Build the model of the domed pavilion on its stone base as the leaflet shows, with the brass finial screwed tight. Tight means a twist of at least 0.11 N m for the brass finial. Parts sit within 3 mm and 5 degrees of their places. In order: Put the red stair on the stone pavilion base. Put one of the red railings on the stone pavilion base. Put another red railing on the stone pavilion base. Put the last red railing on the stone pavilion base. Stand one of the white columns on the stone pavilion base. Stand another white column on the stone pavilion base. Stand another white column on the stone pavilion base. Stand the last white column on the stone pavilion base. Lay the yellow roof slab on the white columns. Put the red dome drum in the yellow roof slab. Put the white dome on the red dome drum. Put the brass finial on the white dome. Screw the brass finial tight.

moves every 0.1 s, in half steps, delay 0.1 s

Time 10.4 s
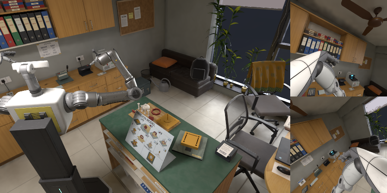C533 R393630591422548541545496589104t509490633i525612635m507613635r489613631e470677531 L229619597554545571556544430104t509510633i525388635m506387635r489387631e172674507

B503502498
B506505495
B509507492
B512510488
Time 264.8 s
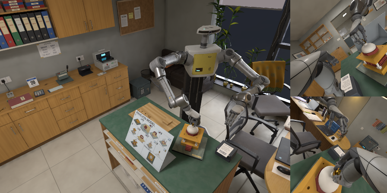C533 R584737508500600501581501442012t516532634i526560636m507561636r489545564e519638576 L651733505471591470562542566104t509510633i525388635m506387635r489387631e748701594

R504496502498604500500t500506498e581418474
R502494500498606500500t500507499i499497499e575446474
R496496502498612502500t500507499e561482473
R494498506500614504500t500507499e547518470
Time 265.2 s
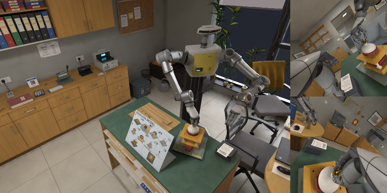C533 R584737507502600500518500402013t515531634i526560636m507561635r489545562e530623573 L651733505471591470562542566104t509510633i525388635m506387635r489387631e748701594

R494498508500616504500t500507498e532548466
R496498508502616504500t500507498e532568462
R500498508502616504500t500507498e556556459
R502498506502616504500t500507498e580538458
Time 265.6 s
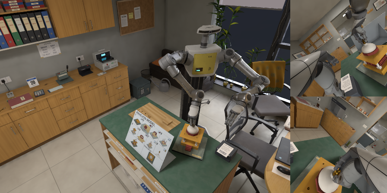C533 R583737508502600500441501419013t515532634i526560636m507561635r489545562e536630568 L651733505471591470562542566104t509510633i525388635m506387635r489387631e748701594

R504498506502614504500t500507498
R504498506502600504500t500507499e579526470
R502498506500580504500t500507499
R502496506500550502500t499506499
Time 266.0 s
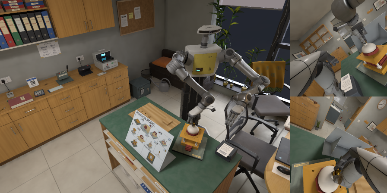C533 R583737508501600500402501481013t515532634i526560636m507561635r489545562e549636561 L651733505471591470562542566104t509510633i525388635m506387635r489387631e748701594

R500498504502522502500t499506498
R500498504t499506498
R500498504500500500500t499506498
Rt499506499
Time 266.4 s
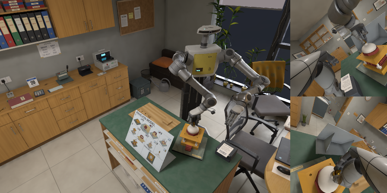C533 R583737509500600500400500497013t515532634i526561636m507561635r489545562e554637560 L651733505471591470562542566104t509510633i525388635m506387635r489387631e748701594

R500498502t499506499i500497499m500497499
Rt500503499i500499499m500499499
R500498502500498500500t500500499i499500500m500501500
Rt500499500i499501500
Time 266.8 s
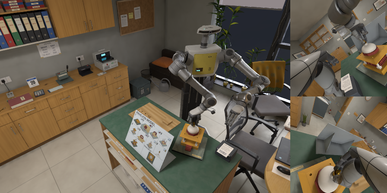C533 R583737508500600500400500496013t515532634i526561636m507562636r489545562e554637560 L651733505471591470562542566104t509510633i525388635m506387635r489387631e748701594

R500498502500496500500t500499500
R500500504500482500500t500498500i500501500m500501500
R500500504500460500500t500498500i500502500m500502500
R498498502498432500500t500497500i500503500m500503500e467486512
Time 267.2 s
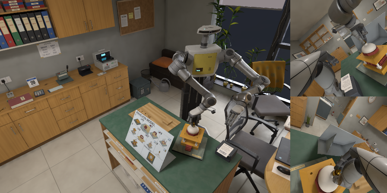C533 R583737508500600500401500487017t515530634i526564636m507563636r489545562e553637560 L651733505471591470562542566104t509510633i525388635m506387635r489387631e748701594

R498498500498410500500t500499500i500502499m500503499
R498498502500398500500
R498498502500394498500t500502500i500503500m500504500r500499504e423488532
R498498502500394498500t500503500i500504500r500499505
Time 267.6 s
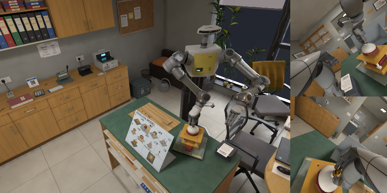C533 R583737508499600501428500431021t515529634i526566635m507567635r489545562e543634564 L651733505471591470562542566104t509510633i525388635m506387635r489387631e748701594

R500498504500392498500i500503500m500502500r500499506e402516545
R498498504500394498500i500501500r500499504
R496498500498394496500t500501500r500499503
R498496500498394496500r500500502e450500534
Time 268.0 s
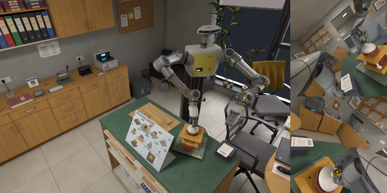C533 R584737508498600501495501400022t515531634i526569636m507569635r489544569e525634572 L651733505471591470562542566104t509510633i525388635m506387635r489387631e748701594

R498498502500394496500
R502496502500392496500r500500501
R502496500500394496500
R500494500500394498500e555480469
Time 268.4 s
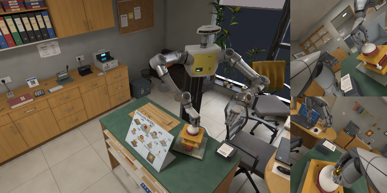C533 R584737508499600500565500424021t515532634i526569636m507569635r489543571e519632577 L651733505471591470562542566104t509510633i525388635m506387635r489387631e748701594

R502494500500394498500e552510464
R500496502502394500500e538550462
R500496502502394500500t500501500e532580460
R498500502502394500500e538598460
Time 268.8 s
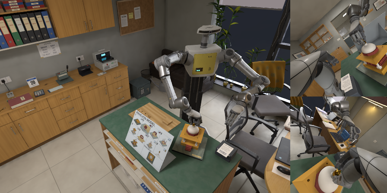C533 R584737508500600499599500489022t515531634i526569636m507569635r489543571e527633572 L651733505471591470562542566104t509510633i525388635m506387635r489387631e748701594

R496500504502394500500t500502500e554600457
R498500504502408502500
R502498504502428502500
R504496504502454502500
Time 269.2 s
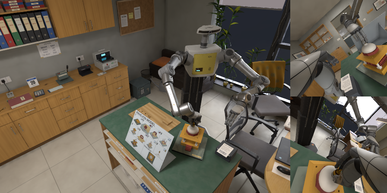C533 R583737508501600499583500555020t516533634i526569636m507569635r489543571e535649565 L651733505471591470562542566104t509510633i525388635m506387635r489387631e748701594

hold
hold
hold
hold
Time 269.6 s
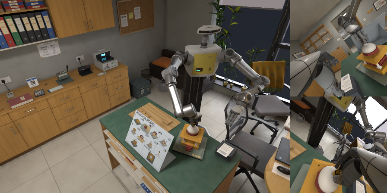C533 R584737508500600500575500566021t515532634i526569636m507569635r489543571e541651562 L651733505471591470562542566104t509510633i525388635m506387635r489387631e748701594

hold
R502498502
R502498500
hold
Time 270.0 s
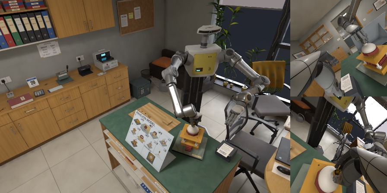C533 R584737508500600500575500566021t516532634i526569636m507569635r489543571e541651562 L651733505471591470562542566104t509510633i525388635m506387635r489387631e748701594

hold
Rt500501500i500499500
R500498504500502500500t501504500i500495500m500497500
Rt501505500i500494500m500496500
R500498504500502500500t500501500i500494500m500496501
R500498504500502500500i500499499m500496500
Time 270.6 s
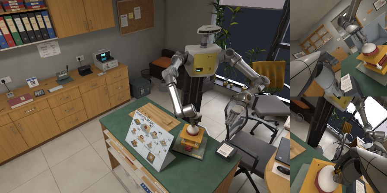C533 R584737508500600500576500566016t516534635i526566636m507567635r489543571e541652562 L651733505471591470562542566104t509510633i525388635m506387635r489387631e748701594

R500498504500506500500m500495500
R500498504500526500500m500494499
R500498504500548500500m500495500
R498498504498574500500t501506498i499498499m500500499
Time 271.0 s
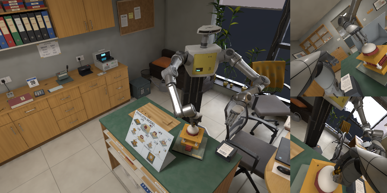C533 R584737508500600500580500560015t516533635i526565635m507562636r489543571e539651563 L651733505471591470562542566104t509510633i525388635m506387635r489387631e748701594

R498496502498594500500t501510497i499497499m500499498r500500497
R498496502500606498500t501510498e430462543
R498496504500608498500t501508499m500497499r500500497
R500496504498608498500t500507498r500500497
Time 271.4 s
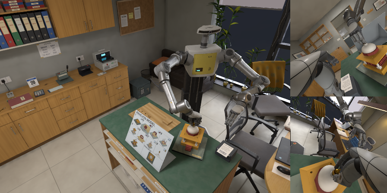C533 R584737508499600500600501503013t516535634i525565635m507562635r489543569e525644570 L651733505471591470562542566104t509510633i525388635m506387635r489387631e748701594

R502496504498606500500t500506498i500496499r500500497
R504496504498606500500t500506498r500500497
R504496504498608500500
R504496502498608498500t500507499r500501498e565436481
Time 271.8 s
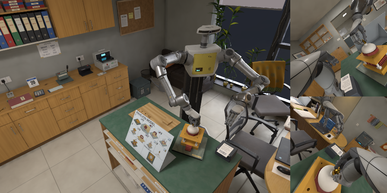C533 R584737508500600501575501434013t516534634i526565635m507562635r489543565e521632576 L651733505471591470562542566104t509510633i525388635m506387635r489387631e748701594

R502496500498606500500e561462477
R498498502498606502500e543498476
R496500506500606504500t501508498r500501499e527532473
R498500506500608504500e521560469
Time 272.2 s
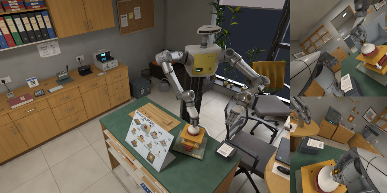C533 R584736507502600500509500400013t516534635i526565635m507562635r489544563e530624573 L651733505471591470562542566104t509510633i525388635m506387635r489387631e748701594

R498500506502608504500e540558462
R500500506502606504500
R502498506500606504500
R504498506500606504500e588522462
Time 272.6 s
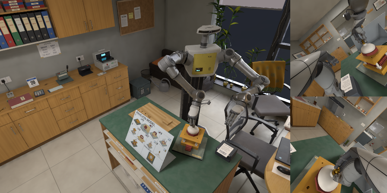C533 R583737508501600500438501421012t516535635i526565635m507561635r489545563e536633567 L651733505471591470562542566104t509510633i525388635m506387635r489387631e748701594

R504498504500604502500
R502498504500588502500
R500498504502566502500e553520482
R500498504502538502500
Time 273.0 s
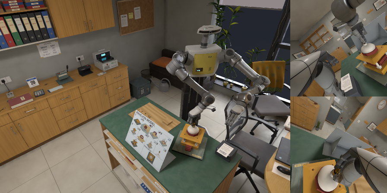C533 R583737508501600499402501480012t516535635i526565635m507561635r489545563e550637561 L651733505471591470562542566104t509510633i525388635m506387635r489387631e748701594

hold
R500498502500504500500t501506498m500499499
Rt500504499r500500501
Rt500503499i499498500m500499500
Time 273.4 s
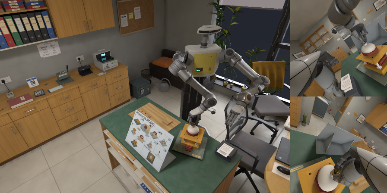C533 R583737508500600500400500497012t516535635i526565635m507562635r489545563e553638559 L651733505471591470562542566104t509510633i525388635m506387635r489387631e748701594

R500498502500498500500t500501500i500499500
Rt500501500i500501500m500500501r500500499
R498498502500496500500t500499500m500501500r500500499
R498498502500494500500i500501500
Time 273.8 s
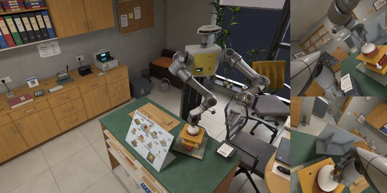C533 R584737508500600500400500496014t516534635i526566635m507562636r489545563e553638559 L651733505471591470562542566104t509510633i525388635m506387635r489387631e748701594

R500498502500476500500t500499500i500501500m500502500
R500498502498452500500t500497500i500503500m500504500
R498498502498426500500t499496500i500504500m500505500
R496498502500406500500t500497500m500504499e443484521
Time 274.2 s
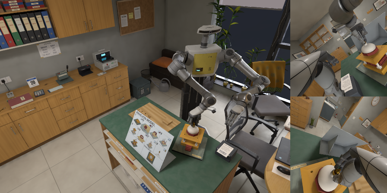C533 R584737508500600500402500479017t516532635i526567635m507565636r489545563e551637560 L651733505471591470562542566104t509510633i525388635m506387635r489387631e748701594

R498498502500396500500t500499500i500501500m500503500r500499502
R498498502500394498500t500501500m500502500r500499505e423488534
R498500504500394498500r500499506
R500500504500394498500r500499506
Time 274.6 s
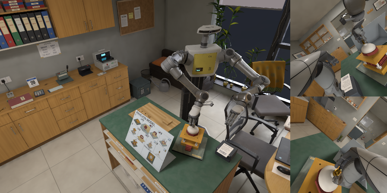C533 R584737508499600500438500421024t515530635i526570635m507569635r489544565e537633566 L651733505471591470562542566104t509510633i525388635m506387635r489387631e748701594

R500500504500394496500i499500500e410522546
R498498502500394496500
R496498502498394496500r500500501
R498496502498394496500
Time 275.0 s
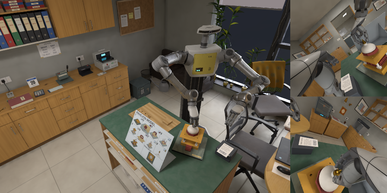C533 R584737508499600501509501400023t515530635i526570635m507570635r489543571e521635575 L651733505471591470562542566104t509510633i525388635m506387635r489387631e748701594

R500498502500394498500
R502496500500396498500
R504494500500396498500e564478463
R504494500500398498500e552516462
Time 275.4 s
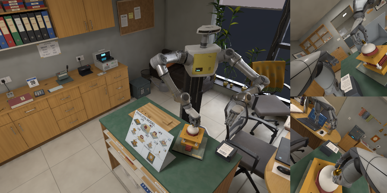C533 R584737508499600500574501433023t515531635i525570635m507570635r489543571e522630576 L651733505471591470562542566104t509510633i525388635m506387635r489387631e748701594

R498498504502412500500t500501499e534542466
R494500504504434500500e523550473
R496498504504464500500
R498498504502486500500t500501500
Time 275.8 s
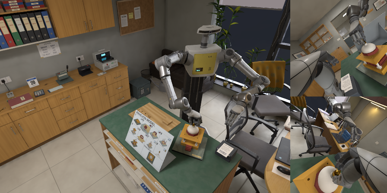C533 R584737508500600499599500489023t515531634i525570635m507570635r489543571e528634571 L651733505471591470562542566104t509510633i525388635m506387635r489387631e748701594

hold
hold
hold
hold
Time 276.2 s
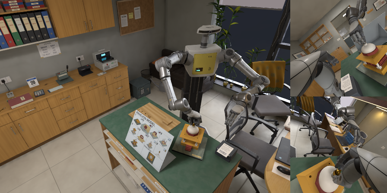C533 R584737508500600500600500495022t515532634i525570635m507570635r489543571e529635570 L651733505471591470562542566104t509510633i525388635m506387635r489387631e748701594

hold
R502498500t501503500i500497500m500496500
R504498500500502500500t501505500i500495500m500495500e502514496
Rm500495500e496520498
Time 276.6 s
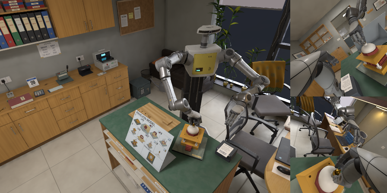C533 R584737508500600500600500495020t516532634i525569635m507568635r489543571e529635570 L651733505471591470562542566104t509510633i525388635m506387635r489387631e748701594

R502496504500502500500t500499500i500495500m500495500
R500498504500502500500i500495500m500499500
Ri500495500e498514498
R502498502500502500500t500503499i500499499m500498499
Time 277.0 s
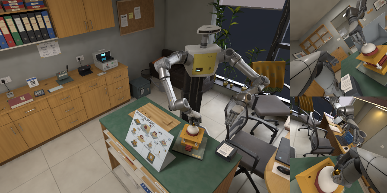C533 R584737508500600500600500493016t515531635i526563636m507564636r489543571e528637570 L651733505471591470562542566104t509510633i525388635m506387635r489387631e748701594

R500498502500504500500t501513497i499497499m499494498r500500499
Rt502520494i499493497m499491496r500500497e496514500
R500498504500502500500t502522493i498491497m499491496
R500502504500502500500t502520494m500491496r500500497e496522498
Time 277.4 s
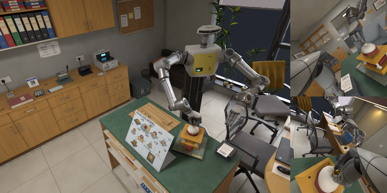C533 R584737507500600500600500491013t516534634i526563635m506562635r489543569e526638571 L651733505471591470562542566104t509510633i525388635m506387635r489387631e748701594

R502502504500504500500t502519494r500500497e496516500
R502502504500514500500t502519494r500500497
R502502502500524500500t502522493i498490496m499490496r500500497
R500502502500536500500t502525491i498489496m499489495r500501497
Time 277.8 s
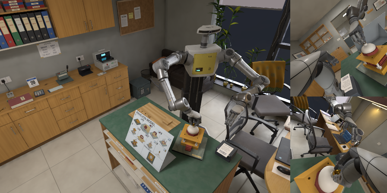C533 R584737508500600500599500485012t516534634i525562635m507562635r490543566e524640572 L651733505471591470562542566104t509510633i525388635m506387635r489387631e748701594

R500502504500546500500t503528489i498488495m499488494r500501497
R500502504500550500500t502527490r500501497
R500502502500552500500t502527490r500501498
R502502502500552500500t502527490
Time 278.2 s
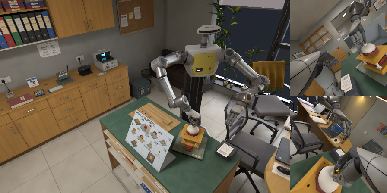C533 R584737508500600500589500455011t516534634i525561635m506562635r489545562e521637575 L651733505471591470562542566104t509510633i525388635m506387635r489387631e748701594

R500502502498550500500t502527490r499502499
R500502504498542500500t502527490
R500502504500534502500t502527490i498489496
R500502502500520502500t502527490
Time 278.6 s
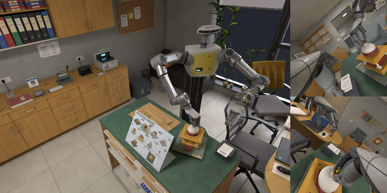C533 R584737507501600500570499429011t516534634i525561635m506562635r489547560e521632576 L651733505471591470562542566104t509510633i525388635m506387635r489387631e748701594

Rt502527490
Rt502527490
Rt502527490
Rt502527490
Rt502527490
Rt501527490
Rt501527490
R500502502500502500500t501527490
R500502504500510500500t501527490
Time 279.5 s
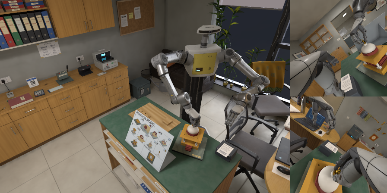C533 R584737507500600500566500425011t516534634i526561635m506562635r488547560e522630576 L651733505471591470562542566104t509510633i525388635m506387635r489387631e748701594

R500502504500520500500t501527490
R500502502500530500500t501527490
R502502502500536500500t501527490
R502502502500540500500t501526490e520494489
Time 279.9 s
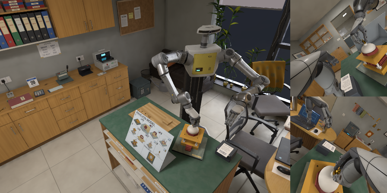C533 R584737507500600500556499417011t516534634i526561635m506561635r488547560e523629576 L651733505471591470562542566104t509510633i525388635m506387635r489387631e748701594

R500502504500540502500t501526490e514502491
R500502504500534502500t501526490e506508494
R500502504502526502500t501526490e502514494
Rt501526490
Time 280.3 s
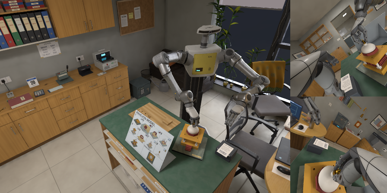C533 R584737507500600499532499405010t516535634i526561635m506561635r488547560e524628575 L651733505471591470562542566104t509510633i525388635m506387635r489387631e748701594

R500502504500506500500t501526490i497488495
Rt501526490
Rt501526490
Rt500526490
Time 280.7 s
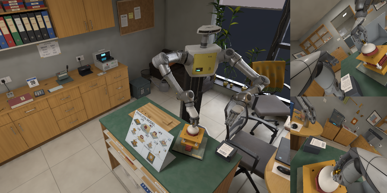C533 R584737507500600500526500403010t516535634i526561635m506561635r488547560e524629575 L651733505471591470562542566104t509510633i525388635m506387635r489387631e748701594

Rt500526490
Rt500526490
Rt500526490m500489495
R502502502500502500500t500526490
R502502502500510500500t500526490e502516494
R502502504500520500500t500526490e498524494
R500502504502530500500t500526490e494534494
R500502504502536500500t500526490e498536492
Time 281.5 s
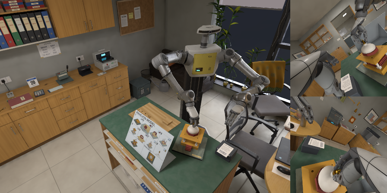C533 R584737507500600499519499402011t516535634i526561635m507562635r488547560e523631575 L651733505471591470562542566104t509510633i525388635m506387635r489387631e748701594

R500504504500540502500t500526490
R502504504500540502500t500526490
R502502504500534500500t500526490
R502502504502526500500t500526490
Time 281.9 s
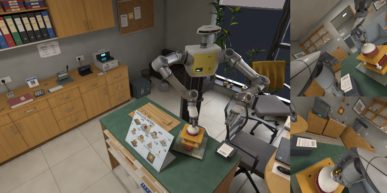C533 R584737507500600499493499400011t516535634i526561635m507562635r488547560e523635573 L651733505471591470562542566104t509510633i525388635m506387635r489387631e748701594

Rt500526490
Rt500526490
R500504504500502500500t500526490
Rt500526490
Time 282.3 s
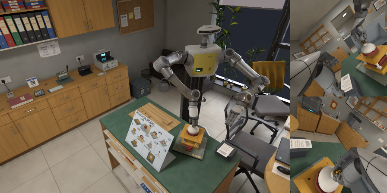C533 R584737507500600500482500402011t516535634i526561635m507562635r488547560e525636572 L651733505471591470562542566104t509510633i525388635m506387635r489387631e748701594

Rt500526490
Rt500526490
Rt500526490
Rt500526490
R500504504500504500500t500526490
R500504504500512500500t500526490m499488494
R500504504502520500500t500526490
